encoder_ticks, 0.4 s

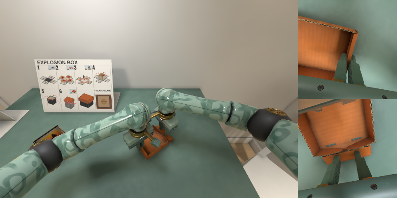R joints 79 21 -84 90 104 -108 -21, 501 -78 832, 2 -3 -100, 83 56 0, 30. L joints 60 16 -67 103 104 -134 -21, 424 37 826, -1 0 -100, -58 81 1, 6. Torso joints 283. Base. Camera 173 -1 1326, 75 -1 -66, -1 -100 0
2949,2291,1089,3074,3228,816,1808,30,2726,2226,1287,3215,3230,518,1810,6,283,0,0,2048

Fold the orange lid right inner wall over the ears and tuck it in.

2918,2347,1163,3008,3291,859,1647,30,2725,2226,1288,3215,3229,519,1810,0,283,0,0,2048
